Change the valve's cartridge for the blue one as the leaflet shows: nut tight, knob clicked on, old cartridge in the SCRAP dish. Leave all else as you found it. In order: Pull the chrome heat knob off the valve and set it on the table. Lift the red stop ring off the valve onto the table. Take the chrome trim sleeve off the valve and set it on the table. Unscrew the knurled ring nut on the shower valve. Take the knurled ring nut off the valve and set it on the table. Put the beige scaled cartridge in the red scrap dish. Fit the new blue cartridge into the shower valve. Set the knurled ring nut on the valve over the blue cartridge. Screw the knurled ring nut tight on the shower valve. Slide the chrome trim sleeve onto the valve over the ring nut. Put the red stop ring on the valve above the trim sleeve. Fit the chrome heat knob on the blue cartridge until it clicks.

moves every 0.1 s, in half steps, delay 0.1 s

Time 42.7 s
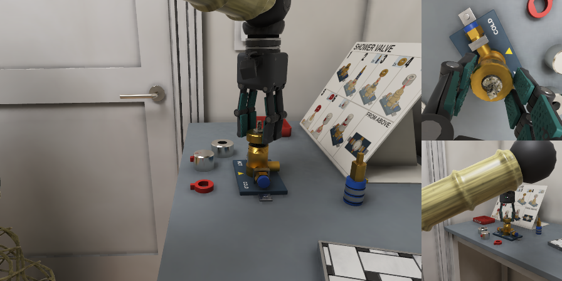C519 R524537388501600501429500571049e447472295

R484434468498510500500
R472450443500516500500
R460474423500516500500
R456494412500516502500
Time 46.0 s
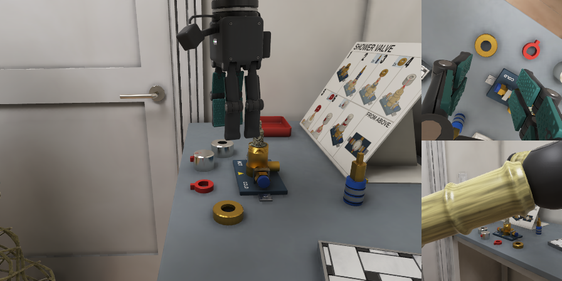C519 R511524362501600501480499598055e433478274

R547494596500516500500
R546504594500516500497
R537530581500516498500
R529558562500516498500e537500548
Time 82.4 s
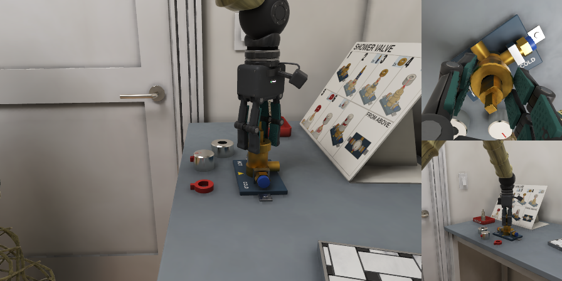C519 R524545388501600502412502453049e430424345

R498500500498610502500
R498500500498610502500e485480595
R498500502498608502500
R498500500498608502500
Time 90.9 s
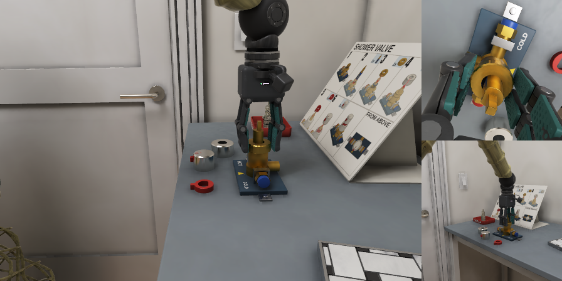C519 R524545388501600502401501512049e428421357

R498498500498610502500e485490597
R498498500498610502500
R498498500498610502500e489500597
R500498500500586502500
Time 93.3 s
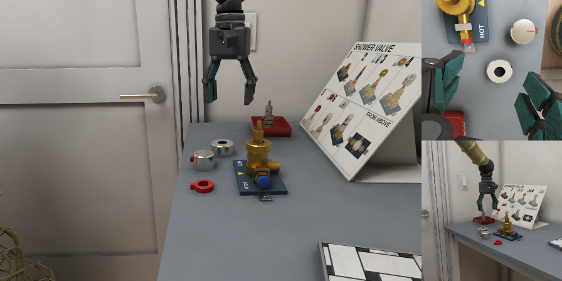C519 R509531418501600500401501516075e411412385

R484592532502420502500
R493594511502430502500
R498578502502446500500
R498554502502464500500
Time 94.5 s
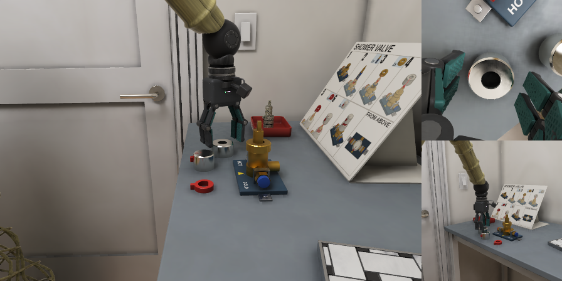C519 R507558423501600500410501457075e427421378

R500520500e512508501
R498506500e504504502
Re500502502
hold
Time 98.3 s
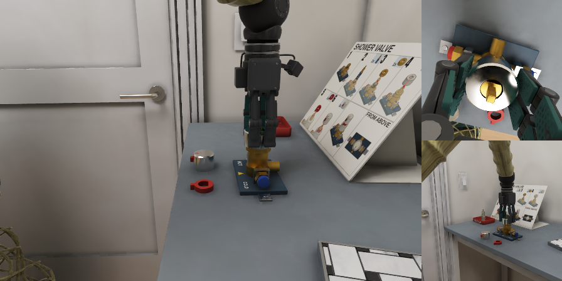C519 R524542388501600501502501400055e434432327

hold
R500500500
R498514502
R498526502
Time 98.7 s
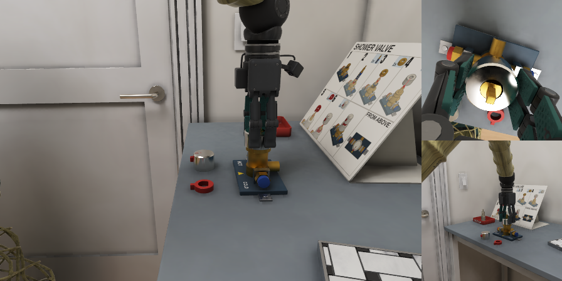C519 R524542388501600501502501400055e434432328

R500524500
R500514500
R498508500
R498504500500500500517
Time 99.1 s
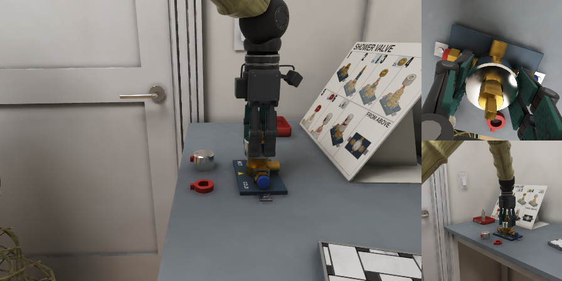C519 R524547388501600501502501400055e436433328

hold
hold
R500500502
hold
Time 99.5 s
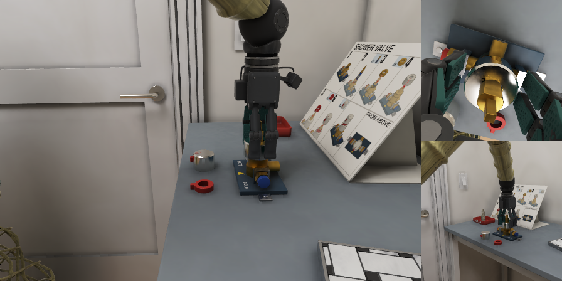C519 R524548388501600501502501400072e436434328

hold
hold
R500474500
R500446500e481488492
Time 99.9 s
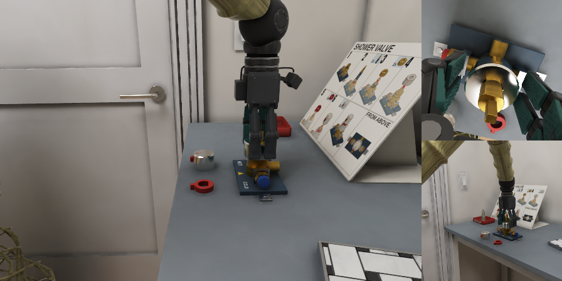C519 R524546388501600501502501400072e435433328

R498418502e473482489
R492408499500500500495e467476488
R467422488e452470476
R436450475500500500488e440468461
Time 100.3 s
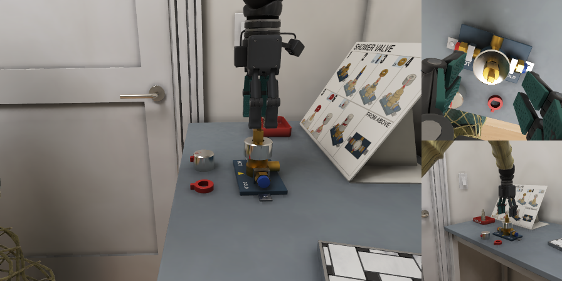C519 R521529387501600501502501400067e427428324

R412480464e433472448
R404506461498500502496e434480446
R413540464
R431568472500500502500
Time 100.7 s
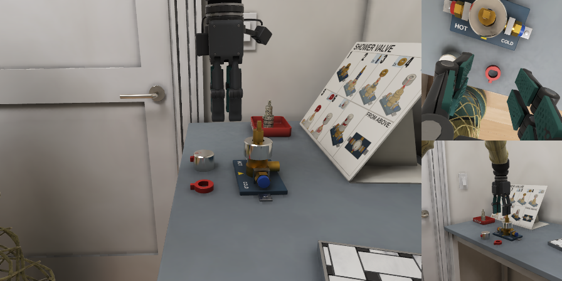C519 R502529379501600501502501400056e413423314

R458592483
R481598492e532518502
R494582499e536520504
R496556500
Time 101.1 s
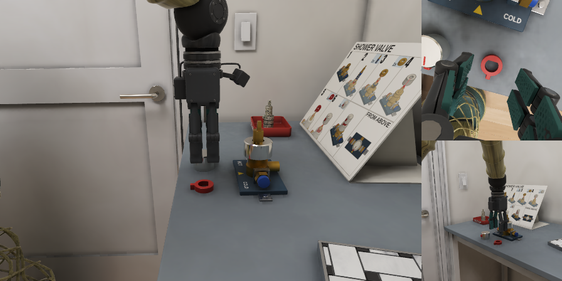C519 R496549377501600501502501400056e418426313

R496526500
hold
hold
hold
R500530502
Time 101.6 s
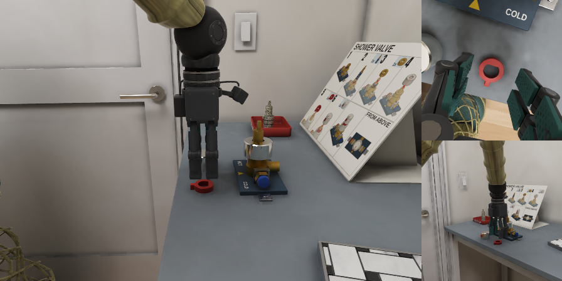C519 R496552377501600501502501400056e419427314

R500556502
R502548502
R500522500e512508499
R498506500
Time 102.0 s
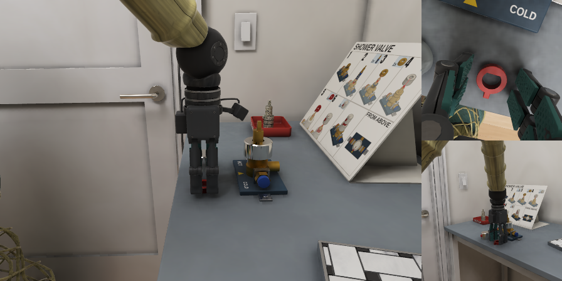C519 R497561377500600501502501400056e424429316

hold
hold
R500498502500498500470
hold
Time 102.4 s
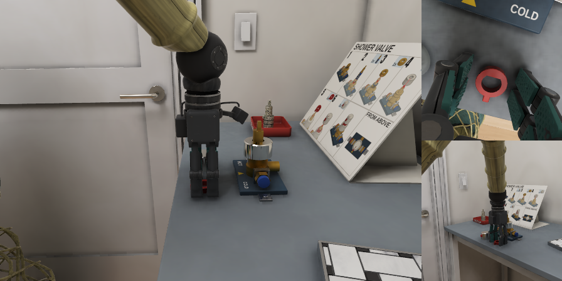C519 R496562377501600501502501400056e424429316

hold
hold
hold
R498500500
hold
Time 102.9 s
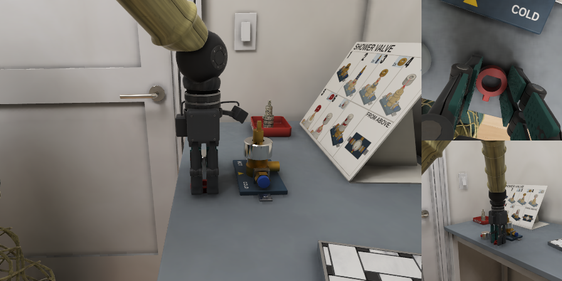C519 R496562377501600501503501400034e424429316

hold
R500500500
R500496500
R500478500
R500456502
R500430502e465482486
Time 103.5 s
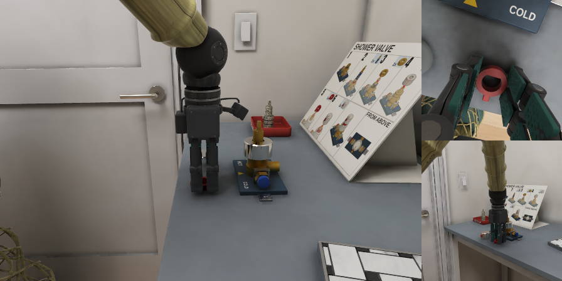C519 R496557377501600501503501400034e422428315

R500412502e458480481
R504404502e459480485
R509406505e467482492
R529414513e487488507
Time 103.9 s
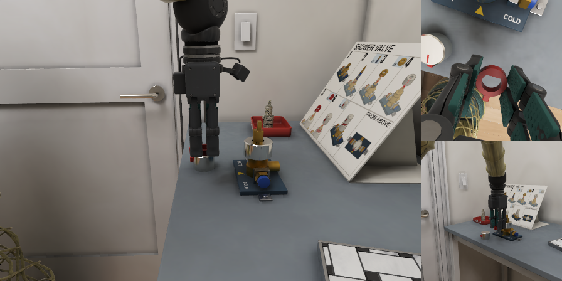C519 R497537377501600501503501400034e413424312

R550428522e510496521
R571454530e536506536
R585476536500502500500e555514549
R586494536e563520551
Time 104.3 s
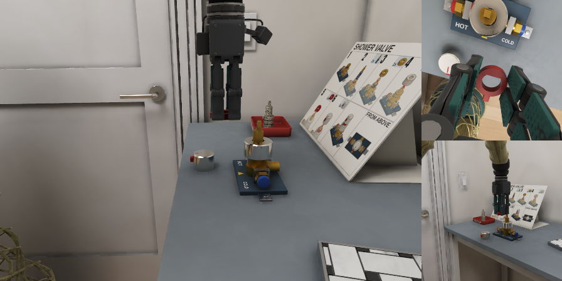C519 R511526383500600501502501400034e419424319

R581504533e559524547
R556518524e545520533
R529526513e528514517
R509518505e511508505
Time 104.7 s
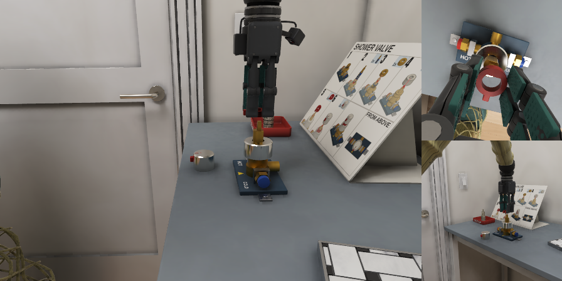C519 R524529388500600501502501400034e429429326

hold
hold
hold
R500518500
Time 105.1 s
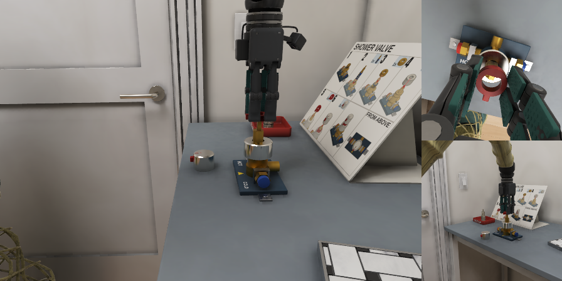C519 R524529388501600501502501400034e430429326

R500534500
R500532500
R498520500
hold
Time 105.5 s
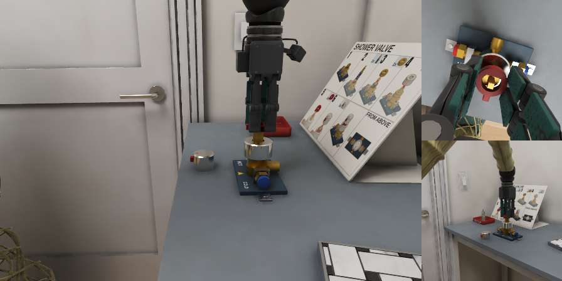C519 R524535388500600501502501400034e431430327

hold
R500500500
hold
R500502502
R500512500
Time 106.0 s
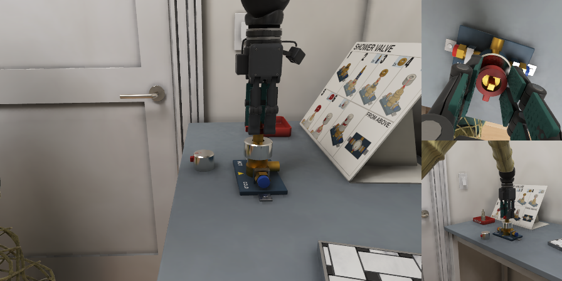C519 R524536388501600501502501400034e432431327

R498520500
R498520500
R500514500
R500508500
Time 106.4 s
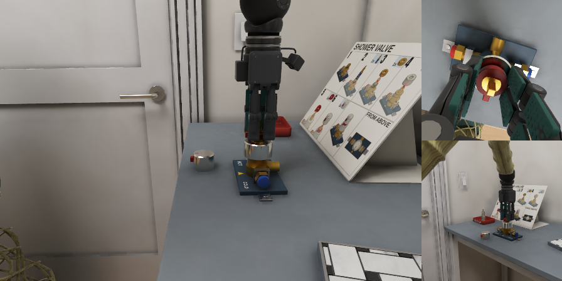C519 R524540388501600501502501400034e433431328

R500506500498500500518e504504496
Re502504496
R498500500500500500500
R498498502
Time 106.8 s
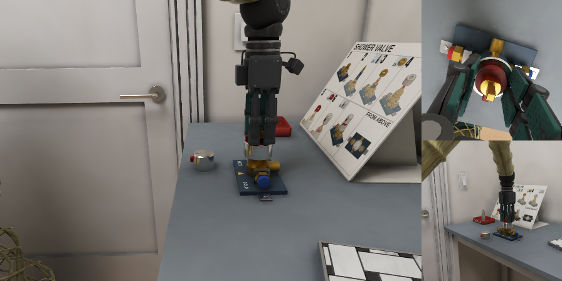C519 R524541388501600500502500400053e433432327

hold
R500500502
hold
hold
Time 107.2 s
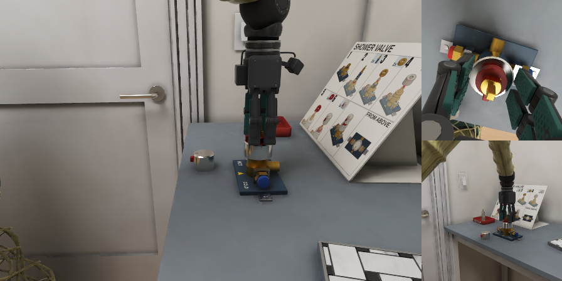C519 R524541388501600501502501400053e433432327

hold
R500456502
R494420503500500500513
R466420516
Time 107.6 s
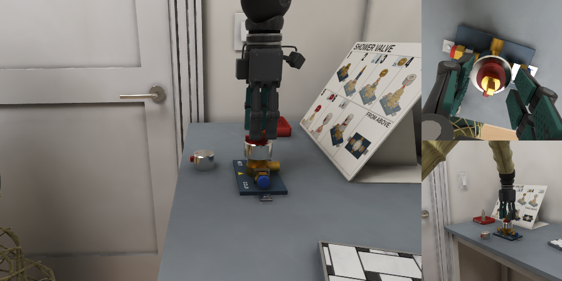C519 R524533388501600501502501400056e430429327

R434448533e454464497
R415478543e454466499
R406504546e457468505
R413536542e472478513
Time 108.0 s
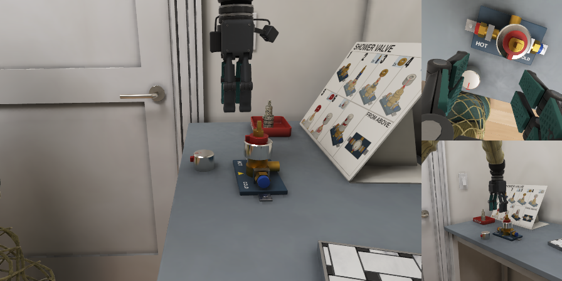C519 R507527396501600501502501400066e420422327

R425562536e492488517
R453586523e516502520
R477598509e534516522
R492584503e534520518
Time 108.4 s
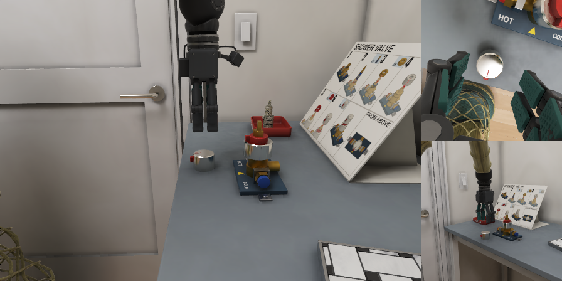C519 R496544402501600500502500400066e422421332

R498556502e525516511
R498526500
hold
R500500500
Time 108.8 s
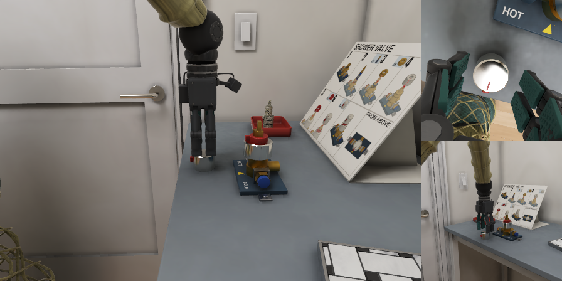C519 R496551402501600501502501400066e426424334

hold
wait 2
R500524502
R500546502
R500542502
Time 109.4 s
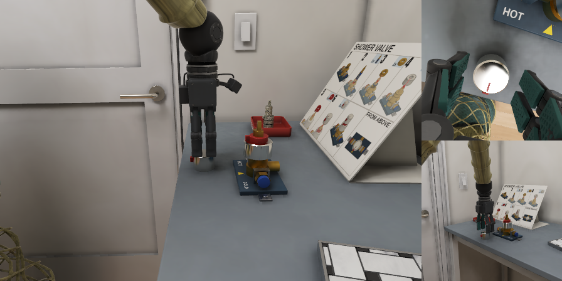C519 R496555402501600501502501400066e428425336

R498520500
R496506500
hold
hold
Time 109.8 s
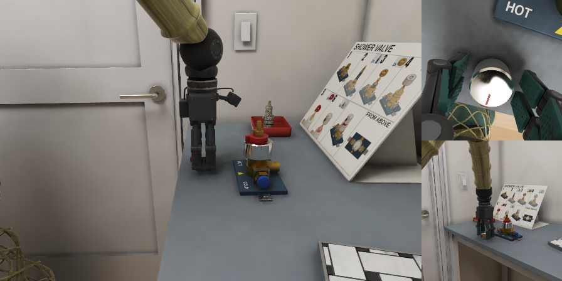C519 R495559402501600501502501400066e429425337

R500500500500500500470
R500498500
hold
hold
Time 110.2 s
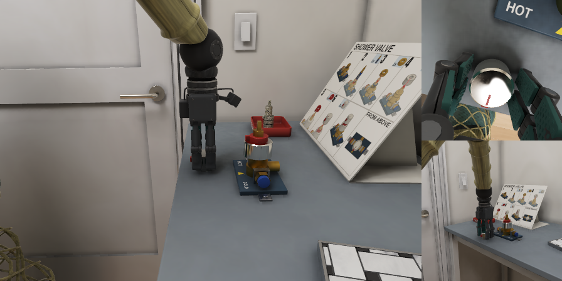C519 R496559402501600501502501400045e429426337

hold
hold
R500478502e491496489
R500454502e480488482
R498426500e468480478
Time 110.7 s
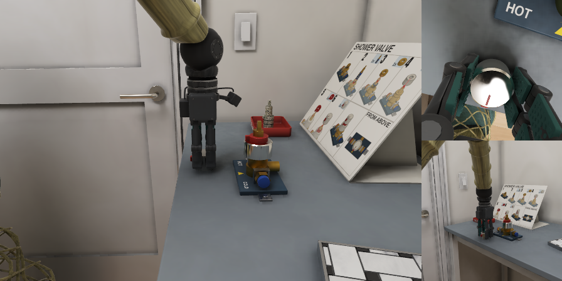C519 R496556402501600501502501400044e427424335

R500410500e461478475
R504402498e458480477
R513404495e464484480
R532412487e480492480
